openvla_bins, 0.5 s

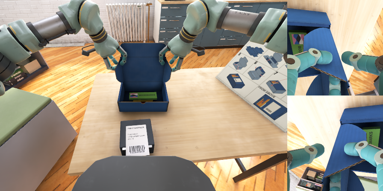R 115 -145 596, -26 45 85, -65 57 -50, 35, tips 0 -27 146, 23 11 146, -21 13 145. L -118 -144 596, 26 45 85, -65 -57 50, 17, tips 0 19 143, 14 -5 142, -13 -8 142. Base. Head 0 44. Camera 1282, 0 -71 -70

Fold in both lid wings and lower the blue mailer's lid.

124 132 126 121 132 163 0 128 135 126 121 124 125 136 123 124 132 132 126 119 124 93 44 128 131 131 133 126 131 123 125 132 128 128 128 128 128
